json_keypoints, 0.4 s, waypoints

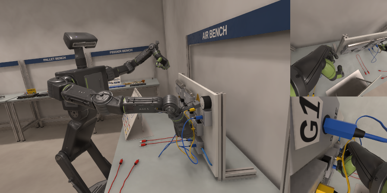R 701 -57 162, 14 89 -42, 22 -45 -87, 0, tips 13 36 105, 18 57 108, 6 45 63, -10 43 56, -22 42 51. L 396 440 410, -1 -70 -71, -87 -35 36, 14, tips 17 -26 106, 17 -67 107, 6 -44 75, -9 -40 66, -21 -39 60. Base. Camera 842 -840 554, -42 87 -25, 91 41 -11
{"right": {"points": [683.9, -164.3, 212.7, 698.7, -52.5, 170.5, 703.2, -61.4, 153.2], "thumb": [12.9, 35.8, 105.0], "index": [18.4, 56.6, 108.2], "middle": [6.5, 44.8, 62.5], "ring": [-9.9, 42.9, 55.9], "little": [-21.9, 42.2, 50.7]}, "left": {"points": [397.2, 523.7, 495.8, 380.8, 433.7, 416.3, 410.5, 445.6, 404.2], "thumb": [17.4, -26.3, 105.9], "index": [17.4, -67.4, 107.4], "middle": [5.9, -43.7, 74.7], "ring": [-9.5, -40.2, 66.5], "little": [-21.1, -39.0, 59.7]}, "base": [0.0, 0.0, 0.000]}

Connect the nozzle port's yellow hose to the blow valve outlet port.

{"right": {"points": [686.5, -159.6, 218.9, 701.6, -47.6, 177.5, 706.3, -56.4, 160.1], "thumb": [20.1, 56.1, 92.2], "index": [23.1, 34.6, 92.8], "middle": [6.5, 44.8, 62.4], "ring": [-10.0, 43.1, 55.7], "little": [-21.5, 42.3, 50.6]}, "left": {"points": [400.5, 524.1, 494.6, 383.7, 434.0, 415.3, 413.8, 446.0, 402.9], "thumb": [17.3, -26.3, 105.8], "index": [17.3, -67.4, 107.3], "middle": [5.8, -43.7, 74.8], "ring": [-9.5, -40.2, 66.6], "little": [-20.9, -39.0, 60.1]}, "base": [0.6, 0.1, 0.001]}
